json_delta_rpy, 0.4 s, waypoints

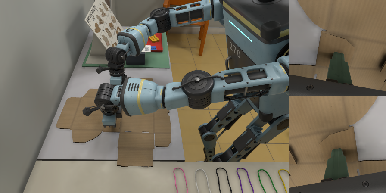R 611 -96 23, 6 25 -97, -19 -95 -26, 0. L 643 54 20, -5 -25 -97, -17 -95 25, 0. Base. Camera 623 680 733, -13 -73 -67, -98 17 1

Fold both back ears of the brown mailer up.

{"right": {"position": {"x": -3.4, "y": -14.0, "z": 18.2}, "rotation": {"roll": -2.5, "pitch": 0.4, "yaw": 0.0}}, "left": {"position": {"x": 1.0, "y": 11.8, "z": 21.1}, "rotation": {"roll": 2.0, "pitch": -0.4, "yaw": 0.0}}}
